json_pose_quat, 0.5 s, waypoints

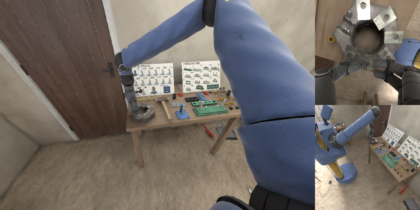R 741 9 876, -2 0 -100, -98 -19 2, 31, tips 0 -28 159, 15 26 160, -15 26 160. Base. Head -14 38. Camera 142 -24 1381, 76 -19 -62, -24 -97 0
{"arm": {"position": [0.741, 0.009, 0.876], "rotation": [0.005, 0.772, -0.636, -0.008], "gripper": 0.031, "thumb": [0.000, -0.028, 0.159], "index": [0.015, 0.026, 0.160], "middle": [-0.015, 0.026, 0.160]}, "base": [0.000, 0.000, 0.000], "head": [-0.243, 0.663]}

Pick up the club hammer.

{"arm": {"position": [0.740, 0.008, 0.928], "rotation": [0.005, 0.772, -0.636, -0.009]}}
